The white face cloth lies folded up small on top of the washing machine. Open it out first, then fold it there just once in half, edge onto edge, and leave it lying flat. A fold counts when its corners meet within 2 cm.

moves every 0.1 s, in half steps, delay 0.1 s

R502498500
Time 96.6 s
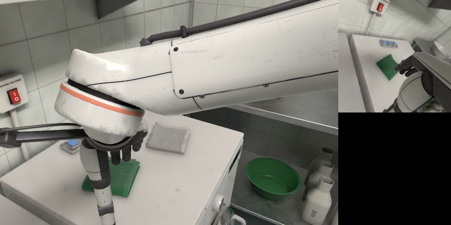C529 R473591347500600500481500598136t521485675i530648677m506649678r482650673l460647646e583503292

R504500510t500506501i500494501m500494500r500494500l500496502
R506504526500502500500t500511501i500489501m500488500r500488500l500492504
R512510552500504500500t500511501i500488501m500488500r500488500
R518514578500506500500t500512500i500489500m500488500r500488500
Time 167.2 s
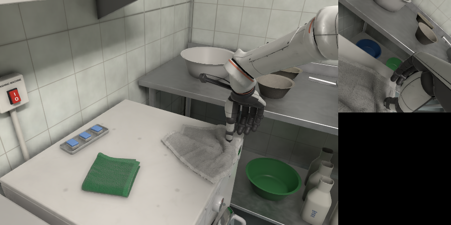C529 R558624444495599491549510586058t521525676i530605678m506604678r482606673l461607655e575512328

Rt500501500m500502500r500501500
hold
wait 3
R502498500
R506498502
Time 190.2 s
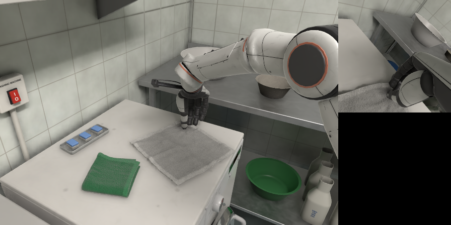C529 R518629467500600500515500599002t522553678i529580678m506573679r482572673l461577655e560527346

R502504498t500502499i500494500m500497499
Ri500493500
Ri500492499
Rt500511497i500494497m501497498
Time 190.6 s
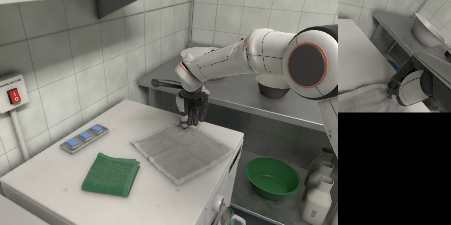C529 R518629467500600500515500599000t522552678i530575679m505571679r482570673l461573655e560527346

Rt502524492i499488495m501493497
Rt503536486i498482492m501490495
Rt504539484i498480491m501489494
R500502500
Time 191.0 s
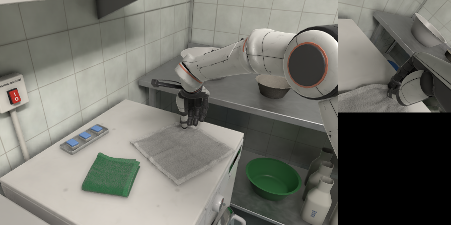C529 R518629467500600500515500599000t522555677i530576679m506571679r482570673l461573655e560527346

R500498502t504537484
R498492506
R494482514
R492474522
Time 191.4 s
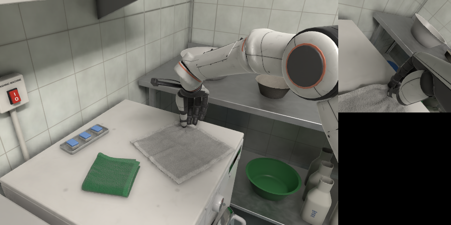C529 R517626470500600500515500599000t522556677i530576679m506571679r482570673l461573655e559528347

R490474528
R490476534
R490478534502500500500
R490476530504502500500
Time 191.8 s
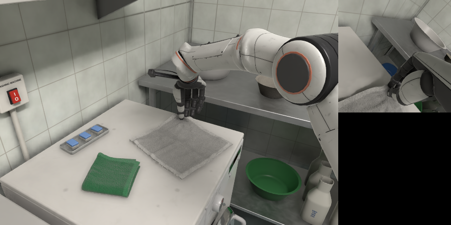C529 R515622476500600500515500599000t522556677i530576679m506571679r482570673l461573655e557533351

R488470518506508500500
R486462506506514500500
R484454496504518500500
R488454490504518500500
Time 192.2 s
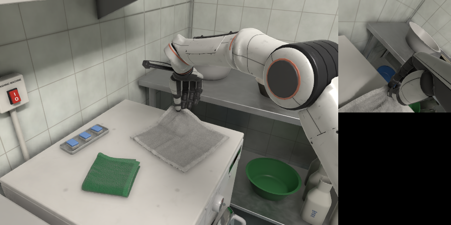C529 R512615479501600504525496597000t522556677i530576679m506572679r482570673l461573655e555535352

R492466492504514500500
R494478494502508498500
R500490496500504498500
hold
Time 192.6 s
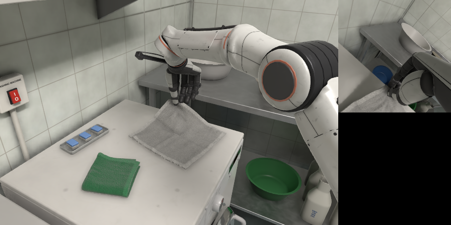C529 R510610478502600505532494595000t522556677i530576679m506572679r482570673l461573655e553535351

hold
R502498498
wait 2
R498494494500504500500
R492490488500508500500
R480482478502514500500
